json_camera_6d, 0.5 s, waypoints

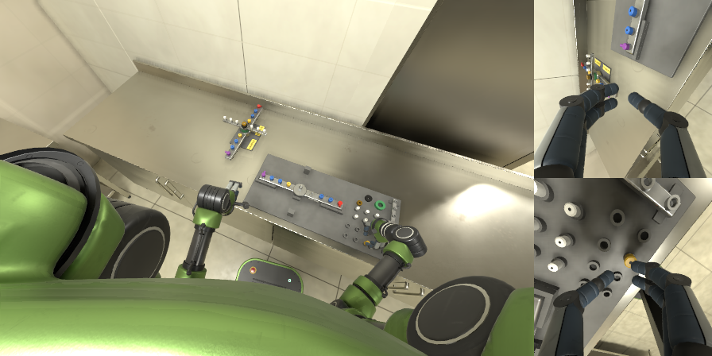R 439 261 847, 1 53 85, 22 83 -52, 23, tips 0 -21 145, 12 19 147, -12 20 147. L -124 47 803, 19 -35 92, -16 91 38, 13, tips 0 16 145, 12 -14 146, -12 -14 146. Base. Camera 941, 0 -48 -88
{"right": {"position": [0.439, 0.261, 0.847], "rotation": [0.976, -0.190, 0.107, 0.218, 0.828, -0.516], "gripper": 0.023, "thumb": [0.000, -0.021, 0.145], "index": [0.012, 0.019, 0.147], "middle": [-0.012, 0.020, 0.147]}, "left": {"position": [-0.124, 0.047, 0.803], "rotation": [0.969, 0.215, -0.118, -0.157, 0.913, 0.377], "gripper": 0.013, "thumb": [0.000, 0.016, 0.145], "index": [0.012, -0.014, 0.146], "middle": [-0.012, -0.014, 0.146]}, "base": [0.000, 0.000, 0.000]}

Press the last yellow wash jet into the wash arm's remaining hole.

{"right": {"position": [0.449, 0.275, 0.850], "rotation": [0.976, -0.191, 0.104, 0.217, 0.824, -0.523], "gripper": 0.024, "thumb": [0.000, -0.021, 0.145], "index": [0.012, 0.019, 0.147], "middle": [-0.012, 0.020, 0.147]}, "left": {"position": [-0.125, 0.047, 0.804], "rotation": [0.970, 0.215, -0.117, -0.157, 0.913, 0.377], "gripper": 0.013, "thumb": [0.000, 0.016, 0.145], "index": [0.012, -0.015, 0.147], "middle": [-0.012, -0.015, 0.147]}, "base": [0.000, 0.000, 0.000]}
